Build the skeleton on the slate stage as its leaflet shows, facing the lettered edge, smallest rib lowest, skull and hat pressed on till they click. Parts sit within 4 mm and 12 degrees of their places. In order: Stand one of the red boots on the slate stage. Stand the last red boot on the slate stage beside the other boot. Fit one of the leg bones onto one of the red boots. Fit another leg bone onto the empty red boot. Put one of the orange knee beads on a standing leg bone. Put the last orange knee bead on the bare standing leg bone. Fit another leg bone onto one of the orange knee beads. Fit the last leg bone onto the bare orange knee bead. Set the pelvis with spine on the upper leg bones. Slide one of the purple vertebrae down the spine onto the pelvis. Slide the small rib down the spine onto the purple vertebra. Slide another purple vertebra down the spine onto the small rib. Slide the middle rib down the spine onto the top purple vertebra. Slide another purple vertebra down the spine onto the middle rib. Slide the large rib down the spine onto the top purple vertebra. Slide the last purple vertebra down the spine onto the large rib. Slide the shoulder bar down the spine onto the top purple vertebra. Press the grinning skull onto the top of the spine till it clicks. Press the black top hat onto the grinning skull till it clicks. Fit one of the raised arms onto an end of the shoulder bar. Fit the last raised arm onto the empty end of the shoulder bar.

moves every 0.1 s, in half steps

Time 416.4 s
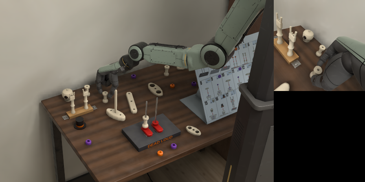C536 R475788644488598483418500558016t520531648i520581650m508552589r486548580e578704597

Ri501495500
Rt500503500i501495500
Rt500503500i500495500
Ri500495500
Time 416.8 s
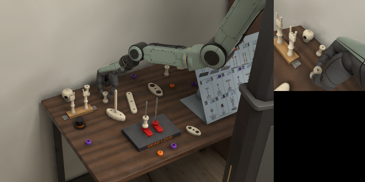C536 R475788644488598483418500558010t520534648i521575650m508552589r486548580e578704597

Rt500501500i500497499
Rt500507498i501493497m500500498r500500498
Rt501513497i502488496m500500496r500500496
R500498500t501515496i502487496
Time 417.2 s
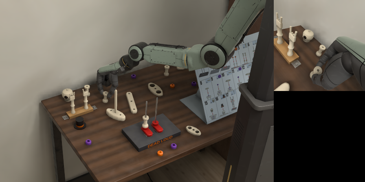C536 R475788644488598483418500558008t519535648i521573649m508552587r486548578e578704597

R500484500m500500496r500500496
R504468498500502500500t502515496i502487496m500500496r500500497
R518462489500506500500m500500496r500500497
R531460478500510500500m500500496r500501497
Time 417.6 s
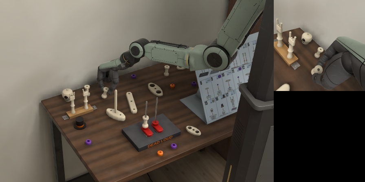C536 R477782643488598483420500560006t519537648i521571649m508553582r486548573e582706595

R545452469498514499500
R554446463498516499500m500500496r500501497
R558440458498520499500
R561434453496522499500m500501497r500501497
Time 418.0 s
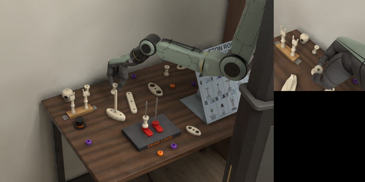C536 R488770635485598484428500569006t519537648i521571649m508553578r486550570e596709585

R565430451496522499500
R565430448498522499500
R564432445498522499500m500501499r500502499
R564434443497522498500
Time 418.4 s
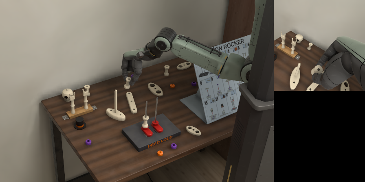C536 R502755624482597486441501581006t519537648i521571649m508554576r486551568e613709577

R564440440498520499500
R565448434500518497500
R567460432500516497500
R564474433501514498500
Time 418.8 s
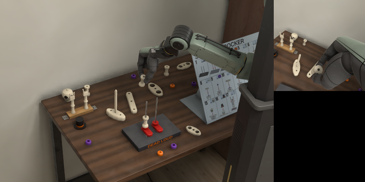C536 R514744612481598489453501588007t519537648i521571649m508554576r486552567e628707576

R560484438501512498500
R552494449500510497500
R536504464500508497500
R520514480
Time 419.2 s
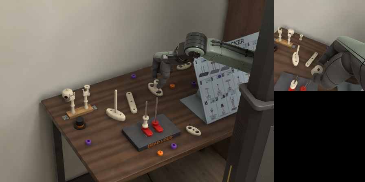C536 R528741599480598492462499592007t519537648i521571649m508554576r486552567e638704583

R507516490
R502510497
hold
hold
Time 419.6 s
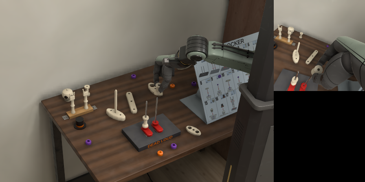C536 R529743598481598492462500592007t519537648i521571649m508554576r486552567e640704583

Rt503513496
R499500502497500498500
R499504502494500495500
R496506502488500493500
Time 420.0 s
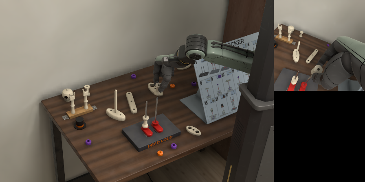C536 R529744598483598490462503592006t520537648i521572649m508554576r486552567e639704582

R496508505481502491500
R498508506480500490500
R496508505480500490500
R496508505481500491500
